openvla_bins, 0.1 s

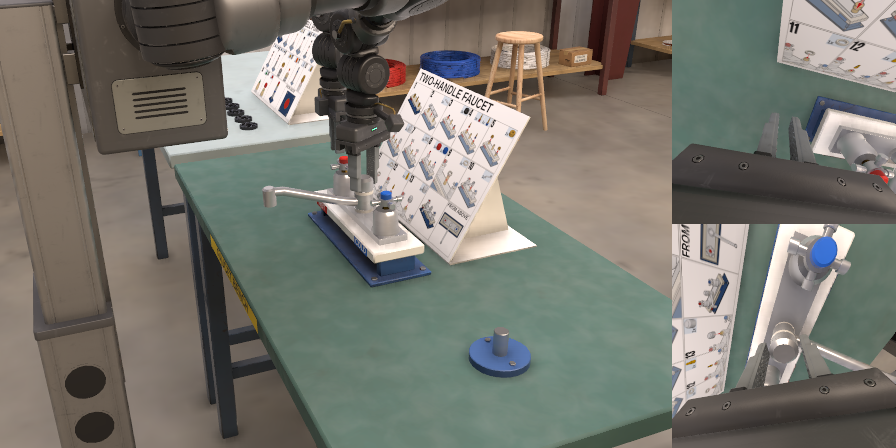R 53 -82 1404, 2 91 42, -61 34 -71, 43. L 4 -172 1626, 3 91 42, 36 38 -85, 15. Base. Camera 1505, -2 -91 -42

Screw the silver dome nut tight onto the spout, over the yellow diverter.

128 128 128 127 87 109 99 128 128 128 128 128 128 36 128 128 128
